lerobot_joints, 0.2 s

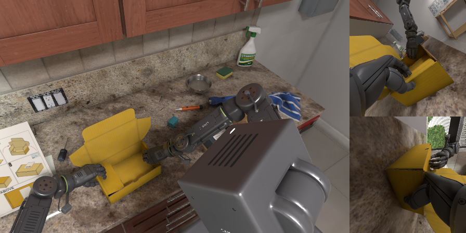R joints 93 37 -135 104 -19 -16 56, 527 -89 30, 65 1 -76, -3 100 -2, 3, tips 8 33 102, 14 48 104, 3 49 104, -11 49 102, -23 49 91. L joints 47 46 -58 83 121 -54 -76, 520 133 74, 6 -41 -91, -12 90 -42, 19, tips 13 -25 104, 17 -55 105, 4 -57 105, -11 -62 102, -23 -55 92. Torso joints 837. Base. Camera 43 165 868, 55 -42 -73, -57 -82 4
{"right_j1.pos": 92.6, "right_j2.pos": 37.0, "right_j3.pos": -134.8, "right_j4.pos": 104.1, "right_j5.pos": -19.0, "right_j6.pos": -15.5, "right_j7.pos": 56.2, "right_grip.pos": 4, "right_thumb_x.pos": 7.7, "right_thumb_y.pos": 32.6, "right_thumb_z.pos": 101.7, "right_index_x.pos": 13.9, "right_index_y.pos": 48.3, "right_index_z.pos": 103.8, "right_middle_x.pos": 3.0, "right_middle_y.pos": 48.9, "right_middle_z.pos": 104.0, "right_ring_x.pos": -10.6, "right_ring_y.pos": 49.0, "right_ring_z.pos": 101.7, "right_little_x.pos": -23.0, "right_little_y.pos": 48.8, "right_little_z.pos": 91.5, "left_j1.pos": 46.6, "left_j2.pos": 46.2, "left_j3.pos": -58.2, "left_j4.pos": 83.1, "left_j5.pos": 120.6, "left_j6.pos": -54.3, "left_j7.pos": -75.7, "left_grip.pos": 23, "left_thumb_x.pos": 12.7, "left_thumb_y.pos": -24.5, "left_thumb_z.pos": 103.8, "left_index_x.pos": 17.5, "left_index_y.pos": -54.6, "left_index_z.pos": 104.8, "left_middle_x.pos": 3.6, "left_middle_y.pos": -57.5, "left_middle_z.pos": 104.8, "left_ring_x.pos": -10.7, "left_ring_y.pos": -62.5, "left_ring_z.pos": 102.4, "left_little_x.pos": -23.1, "left_little_y.pos": -54.6, "left_little_z.pos": 91.9, "t1.pos": 837.0, "forward.pos": 0.0, "left.pos": 0.0, "turn_left.pos": 0.0}

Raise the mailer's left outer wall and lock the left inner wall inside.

{"right_j1.pos": 91.2, "right_j2.pos": 36.8, "right_j3.pos": -133.9, "right_j4.pos": 102.6, "right_j5.pos": -19.6, "right_j6.pos": -14.7, "right_j7.pos": 56.4, "right_grip.pos": 0, "right_thumb_x.pos": 18.4, "right_thumb_y.pos": 63.7, "right_thumb_z.pos": 82.6, "right_index_x.pos": 16.9, "right_index_y.pos": 31.6, "right_index_z.pos": 95.9, "right_middle_x.pos": 3.4, "right_middle_y.pos": 40.5, "right_middle_z.pos": 100.5, "right_ring_x.pos": -9.5, "right_ring_y.pos": 44.3, "right_ring_z.pos": 100.0, "right_little_x.pos": -22.5, "right_little_y.pos": 47.0, "right_little_z.pos": 91.0, "left_j1.pos": 54.5, "left_j2.pos": 46.2, "left_j3.pos": -68.3, "left_j4.pos": 89.6, "left_j5.pos": 99.6, "left_j6.pos": -51.2, "left_j7.pos": -62.5, "left_grip.pos": 5, "left_thumb_x.pos": 12.1, "left_thumb_y.pos": -29.5, "left_thumb_z.pos": 102.8, "left_index_x.pos": 17.2, "left_index_y.pos": -53.9, "left_index_z.pos": 104.2, "left_middle_x.pos": 3.6, "left_middle_y.pos": -57.3, "left_middle_z.pos": 104.9, "left_ring_x.pos": -10.7, "left_ring_y.pos": -60.9, "left_ring_z.pos": 102.4, "left_little_x.pos": -23.2, "left_little_y.pos": -55.1, "left_little_z.pos": 91.9, "t1.pos": 836.1, "forward.pos": 0.0, "left.pos": 0.0, "turn_left.pos": 0.0}
